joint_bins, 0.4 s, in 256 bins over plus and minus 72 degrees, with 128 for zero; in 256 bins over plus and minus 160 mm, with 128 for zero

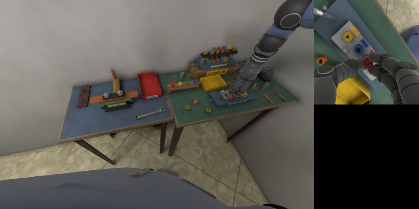R joints 125 44 -128 117 -68 17 -7, 683 -279 78, -1 1 -100, -97 26 1, 7, tips 0 -16 176, 15 13 178, -15 14 178. Torso joints 549. Base. Camera 127 14 556, 57 16 -80, 27 -96 -1

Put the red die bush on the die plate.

127 128 128 128 129 127 128 0 128 128 128 128 128 128 128 128 128 128 128 128 128
